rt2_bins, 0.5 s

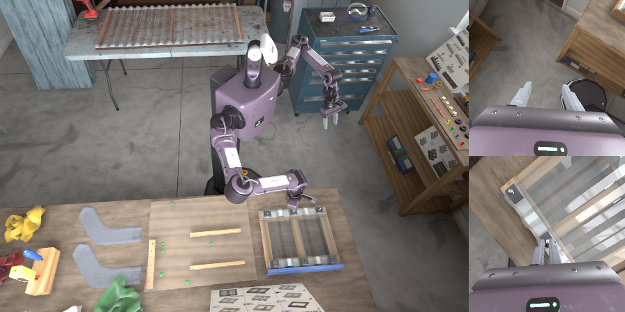R 483 -131 102, 19 8 -98, 26 -97 -3, 8. L 356 388 204, 35 -12 -93, -34 -94 -1, 62. Base. Camera 621 -800 1404, -37 44 -82, 76 65 2

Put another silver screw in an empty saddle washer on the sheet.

0 128 129 125 128 128 128 255 128 128 128 128 128 128 111 128 128 128
